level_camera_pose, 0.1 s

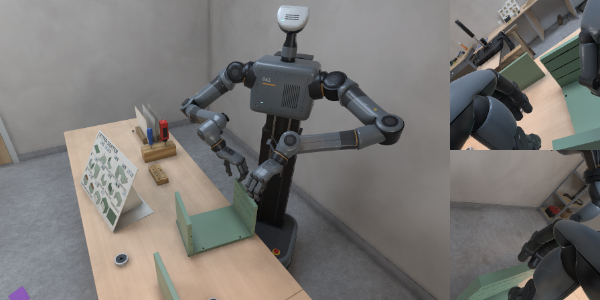R 70 705 936, 11 99 -4, 89 -12 -43, 37, tips 17 20 123, 26 73 125, 6 73 124, -15 73 121. L 140 680 801, -10 99 -9, 78 14 61, 31, tips 17 -23 124, 26 -71 124, 6 -70 124, -15 -70 121. Base. Camera 933, 2 53 85, 100 -3 0
R517676484511599496589488457037t500500500i500500500m500500500r500500500 L535670450490599491578514561031t500500500i500500500m500500500r500500500 B500500500

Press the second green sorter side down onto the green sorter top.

R523675487512599498597487479037m500501500r500499500 L531671452489599492579514559031
